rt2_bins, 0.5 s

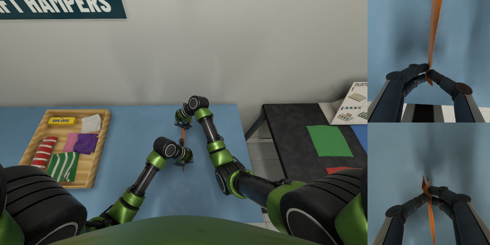R 529 1 146, 0 0 -100, 0 -100 0, 0, tips 0 -6 142, 12 7 145, -12 7 145. L 317 3 145, 0 0 -100, 0 -100 0, 0, tips 0 6 142, 12 -8 145, -12 -9 145. Base. Head 0 60. Camera 99 0 950, 49 0 -87, 0 -100 0

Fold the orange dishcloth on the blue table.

0 128 139 128 128 128 128 255 128 128 128 128 128 128 128 128 128 128 139 128 128 128 128 255 128 128 128 128 128 128 128 128 128 128 128 128 128 128
